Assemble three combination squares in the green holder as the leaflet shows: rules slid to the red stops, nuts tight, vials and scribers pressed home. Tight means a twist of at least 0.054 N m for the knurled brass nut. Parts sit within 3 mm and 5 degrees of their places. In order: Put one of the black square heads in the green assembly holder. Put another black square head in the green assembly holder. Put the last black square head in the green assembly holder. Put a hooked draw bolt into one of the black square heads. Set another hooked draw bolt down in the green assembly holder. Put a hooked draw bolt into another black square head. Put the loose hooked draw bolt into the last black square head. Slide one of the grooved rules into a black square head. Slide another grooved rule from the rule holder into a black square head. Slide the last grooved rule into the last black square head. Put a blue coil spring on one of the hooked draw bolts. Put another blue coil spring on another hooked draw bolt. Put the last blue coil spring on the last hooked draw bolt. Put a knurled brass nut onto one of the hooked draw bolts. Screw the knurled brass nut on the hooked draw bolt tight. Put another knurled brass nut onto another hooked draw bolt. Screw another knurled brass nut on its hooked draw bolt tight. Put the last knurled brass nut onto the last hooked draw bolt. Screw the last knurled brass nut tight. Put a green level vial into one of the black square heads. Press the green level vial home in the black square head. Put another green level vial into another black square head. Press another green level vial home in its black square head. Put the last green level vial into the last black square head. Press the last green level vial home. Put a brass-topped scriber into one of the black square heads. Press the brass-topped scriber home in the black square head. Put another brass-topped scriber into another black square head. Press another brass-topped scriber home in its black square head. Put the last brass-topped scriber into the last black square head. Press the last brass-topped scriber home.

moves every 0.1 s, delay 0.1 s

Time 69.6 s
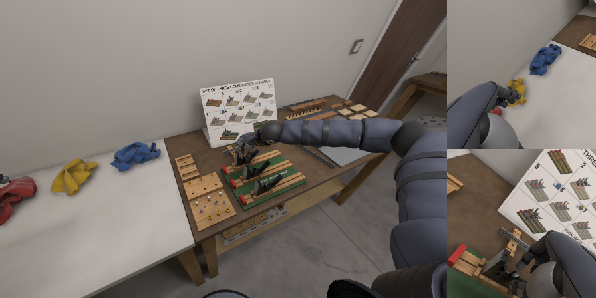C542 R525625377498600503462497593008t515530625i515563626m506544572r491540565l479541558e604555315 L392568287500600500524500403096t515512623i521394624m504394625r487393622l472396602e366555198

Rm500500502l500499501
R500495500m500500502
R500484500l500499501
R500482500
hold
R500498500
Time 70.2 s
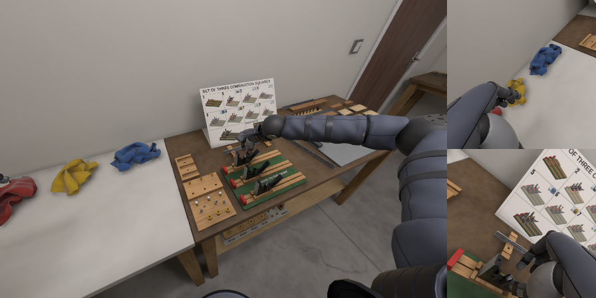C542 R525620377498600503462496593008t515530625i515563626m506544574r491540566l478539559e604553314 L392568287500600500524500403096t515512623i521394624m504394625r487393622l472396602e366555198

hold
hold
Rt500499500i500502500m500500501
R500500499t500490501i500513502m499501509
Rt500475502i502527502m498514535
Rt500464500i505533500m498541548
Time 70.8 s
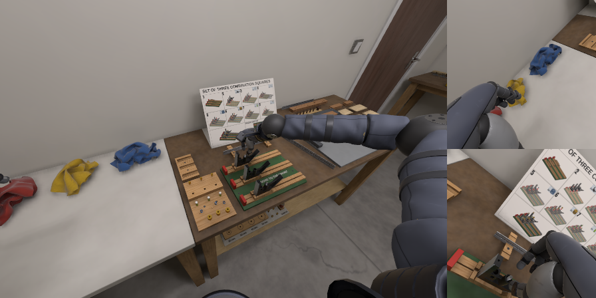C542 R525619377498600503462496593012t515528625i515566626m506544576r491540566l478539559e604553314 L392568287500600500524500403096t515512623i521394624m504394625r487393622l472396602e366555198

Rt500467497i507528497m499554540
Ri507518496m502547518
Rm502527502
Rm502512499
hold
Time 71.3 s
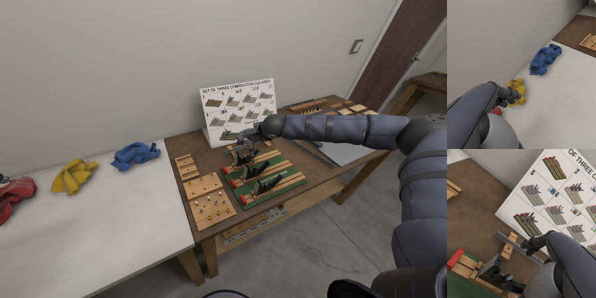C542 R525619377498600503462497593096t515489623i524604625m506601626r491540566l478539559e604553314 L392568287500600500523500403096t515512623i521394624m504394625r487393622l472396602e366555198

hold
Rm500501500
hold
R501499500t500506502i500497501m500498500
R511494504500505500500t500515502i500489501m500489500
R523489508500512500500t500515501i500488501m500489500
R534490511501517500500t500511500i500490500m500489500e512495490
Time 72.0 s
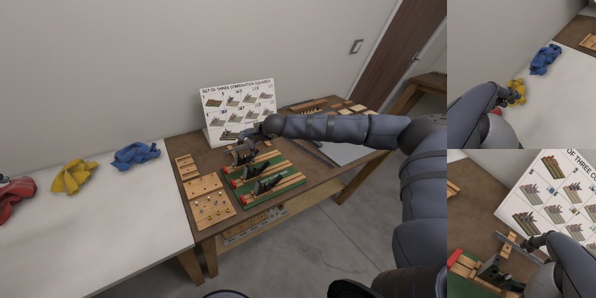C542 R527619377498600503465497594093t515494625i524601626m507603626r491540566l478539559e605553314 L392568287500600500524500403096t515512623i521394624m504394625r487393622l472396602e366555198

R539495513501518500500t500507499i500492499m500488500e513496489
R541500513501518500500t500511500i500491500m500488500e511499490
R541504513501519500500t500513500i500490500m500488500
R541504514501519500500t500512500i500489500m500488500
R540505514501518500500t500509500i500489500m500488500
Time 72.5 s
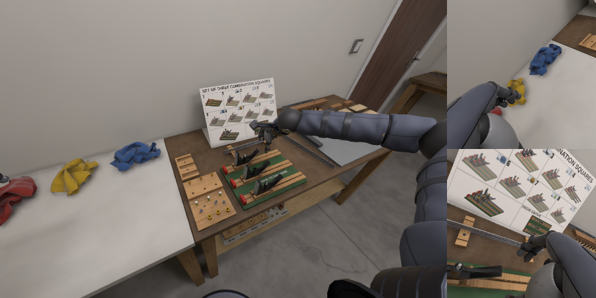C542 R548616384499600505498495600056t515512625i524584626m507583626r491540566l478539559e611551308 L392567287500600500524500403096t515512623i521394624m504394625r487393622l472396602e366555198

R540506514501518499500t500509500i500488500m500487500
R541507513501518499500t500509500i500487500m500487500
R540507513501518499500t500510500i500486500m500487500e502500498
R540508513501518499500t500511500i500493500m500494500
R539508514501518499500t500505499i500493499m500494499
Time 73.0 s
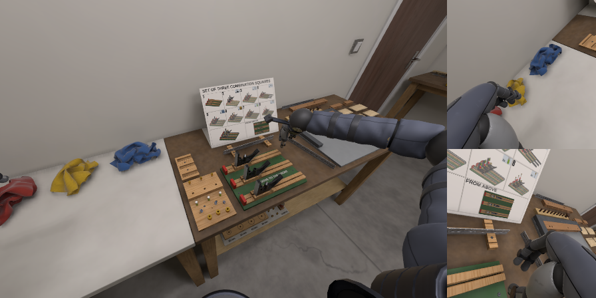C542 R570620391502600506532493595023t515527625i524565626m507564626r491540566l478539559e614554306 L392567287500600500523500403096t515512623i521394624m504394625r487393622l472396602e366555198

R540509513501519499500t500505499
R539509514501519499500i499496499
R539510513501518499500t500500501i500499500
R539511513501518499500t500501500e492503508
R539512513501518499500t500503499i500498499m500498499r499500498l501501498
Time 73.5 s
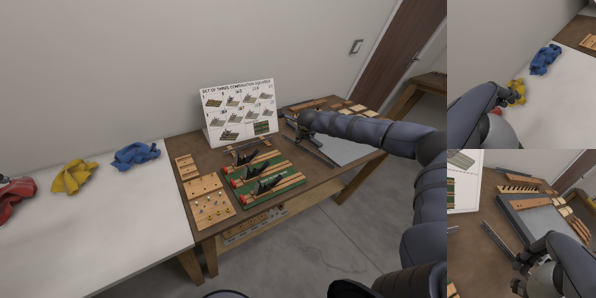C542 R592625399505600507562492578009t515534624i523558625m507558625r491540566l478539559e612557308 L392568287500600500524500403096t515512623i521394624m504394625r487393622l472396602e366555198

R534515512501516499500t500502500i500501500m500500501r499500500l501500500
R527520509501514499500i500501500
R516515505501509499500m500501501r500500501
Rl500500501
R500500500
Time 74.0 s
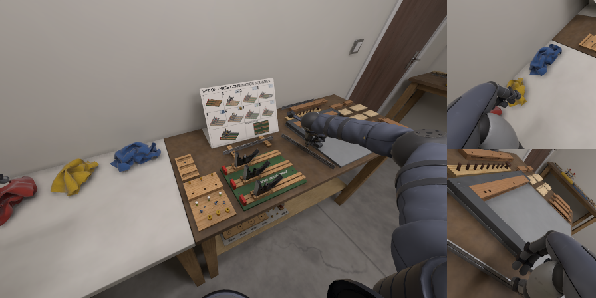C542 R608633404508599506581490558008t515535624i524558625m507558626r490540566l479539559e606561313 L392568287500600500524500403096t515512623i521394624m504394625r487393622l472396602e366555197

hold
hold
Rt509504500i501509502m500503501r500500501
Rt534517493i503533501m500521505r500498510l500499503
Rt547534480i504562489m500551503r497519544l498504524
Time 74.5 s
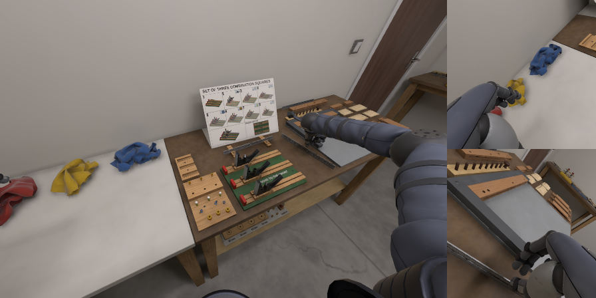C542 R608633404508599506581489558008t516536625i524560625m507559626r490540566l479539560e606561313 L392568287500600500524500403096t515512623i521394624m504394625r487393622l472396602e366555198

Rt540547464i503567477m498576488r492568551l489533543
Rt511552457i499549474m498568477r493601522l484572531
Rt497537467i499526481r495583493l484579501
Rt490522480i499511490m499516487r500540481l487552483
Rt493508494i500505495m499508492r500510492
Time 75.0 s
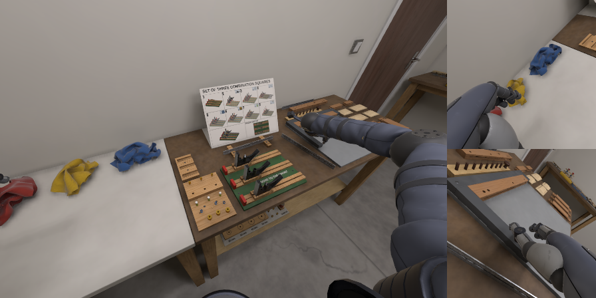C542 R608633404509599506581489558030t564596580i527638602m505644612r482630610l464602601e606561313 L392568287500600500523500403096t515512623i521394624m504394625r487393622l472396602e366555198

R499499499t495502500i500503497m499506493r500507493l499505495
R492494494497495503500t497501501l500502498
R483488486494490507500t499500500
R477484481492487510500t499501500m500501499
R475483480490486510500i500499500
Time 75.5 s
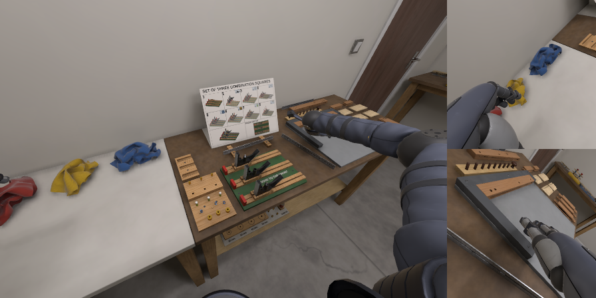C542 R604631401503600502577496564030t557603574i527644596m504653602r482644598l460623585e609559310 L392568287500600500523500403096t515512623i521394624m504394625r487393622l472396602e366555197

R475484481490486510500t501500500i500499501e510490492
R475484482489486509500t501500500e507490493
R474484482489486508500t499500500e504492496 Le500501500
R474485481489486508500t501500500
R475485481488486507500t499500500
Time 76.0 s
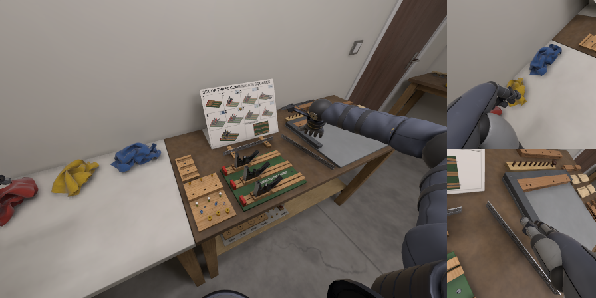C542 R590623390488598482556521580030t556604574i527644597m504654602r482645598l460623585e614555305 L392569287500600500524500403096t515512623i521394624m504394625r487393622l472396602e366555197

R474484482488486506500
R473484482488487506500
R473485481487487505500
R473486482487486505500
R474486482487486504500
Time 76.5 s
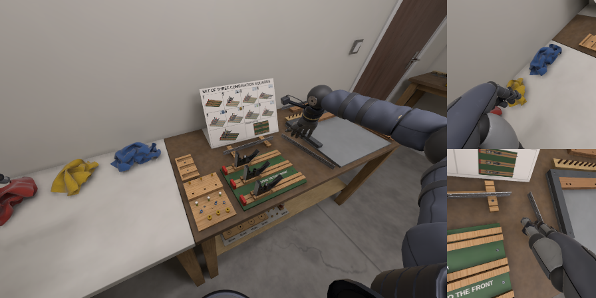C542 R575614379485589458530545584030t555604574i527644597m504654602r482645598l460623585e613553307 L392568287500600500523500403096t515512623i521394624m504394625r487393622l472396602e366555198

R473485482487486503500e486491512
R473485481486486502500
R472486481486486502500
R472487481487487501500
R472487481487487500500
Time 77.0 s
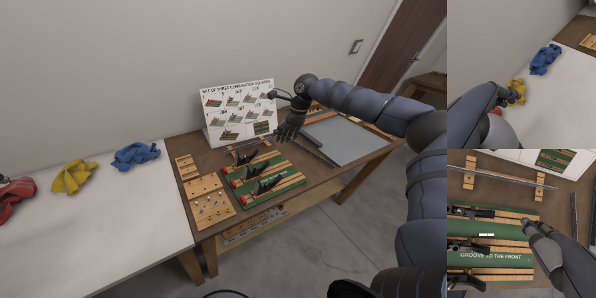C542 R561605368495575434506566575030t555604574i527644597m504654602r482645598l460623585e605549313 L392568287500600500524500403096t515512623i521394624m504394625r487393622l472396602e366555198

R472486481486486500500
R471487480486486499500
R471489480487486498500
R476503484490489498500
R484520489493492498500e483506509
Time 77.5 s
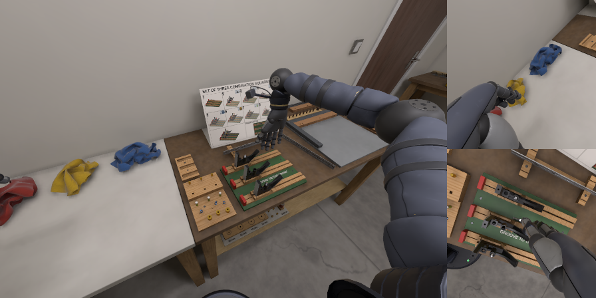C542 R546598356515556419490583555030t555604574i527644597m504654602r482645598l460623585e593548321 L392568287500600500524500403096t515512623i521394624m504394625r487393622l472396602e366555198

R493535494496496499500
R498542498
R500531499
R501512500
R500501500
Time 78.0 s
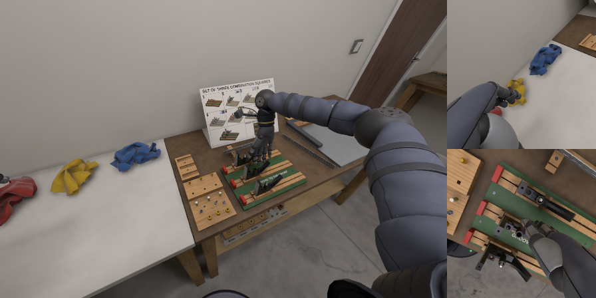C542 R541613353523550416487587548030t555604574i527644597m504654602r482645598l460623585e588555324 L392568287500600500524500403096t515512623i521394624m504394625r487393622l472396602e366555198

hold
hold
R501505500
R501511499
R501514498
